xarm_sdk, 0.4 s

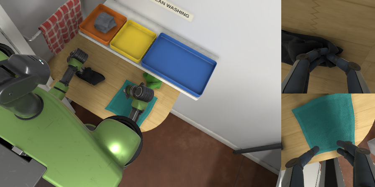R 400 -119 148, 0 0 -100, -21 -98 0, 45, tips 0 -32 146, 12 30 147, -12 30 147. L 431 310 17, 1 -9 -100, -11 99 -9, 0, tips 0 4 140, 12 -8 144, -12 -9 144. Base. Camera 15 -260 1284, 37 9 -93, 50 -86 11
right.set_servo_cartesian([400.2, -118.9, 147.8, -179.9, 0.0, -12.1])
right.set_gripper_position(301)
right.move_thumb(0.0, -31.7, 145.6)
right.move_index(11.5, 30.0, 146.6)
right.move_middle(-11.5, 30.2, 146.8)
left.set_servo_cartesian([431.0, 310.2, 17.2, -175.1, -0.1, -173.4])
left.set_gripper_position(0)
left.move_thumb(0.0, 4.3, 140.1)
left.move_index(11.5, -7.8, 144.1)
left.move_middle(-11.5, -9.1, 144.5)
base.move(0.0, 0.0, 0.0)

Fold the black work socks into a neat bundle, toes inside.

right.set_servo_cartesian([400.5, -118.9, 147.7, -179.9, 0.0, -12.1])
right.move_thumb(0.0, -31.8, 145.6)
right.move_index(11.5, 30.3, 146.7)
right.move_middle(-11.5, 30.5, 146.8)
left.set_servo_cartesian([430.9, 308.3, 32.0, -175.0, 0.0, -173.6])
left.move_thumb(0.0, -12.8, 130.4)
left.move_index(11.5, 10.2, 135.2)
left.move_middle(-11.5, 9.9, 135.5)
base.move(0.2, 0.0, 0.0)
